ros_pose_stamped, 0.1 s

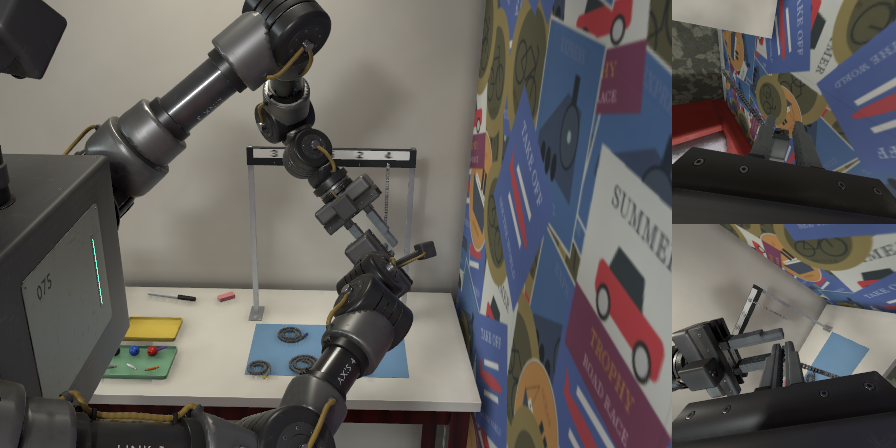R 516 372 365, 16 96 -22, 65 -27 -71, 5. L 514 397 365, 65 -27 -71, 74 3 67, 26. Camera 442 -674 882, -1 91 -41, 100 2 1
right_pose: {position: {x: 0.5158, y: 0.3725, z: 0.3647}, orientation: {x: -0.746, y: -0.228, z: -0.279, w: 0.560}}
right_gripper: {position: 0.0054}
left_pose: {position: {x: 0.5138, y: 0.3974, z: 0.3654}, orientation: {x: 0.679, y: 0.627, z: 0.160, w: 0.347}}
left_gripper: {position: 0.0257}

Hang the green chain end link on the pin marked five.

right_pose: {position: {x: 0.5158, y: 0.3724, z: 0.3647}, orientation: {x: -0.745, y: -0.228, z: -0.280, w: 0.561}}
right_gripper: {position: 0.0000}
left_pose: {position: {x: 0.5138, y: 0.3974, z: 0.3655}, orientation: {x: 0.679, y: 0.627, z: 0.160, w: 0.346}}
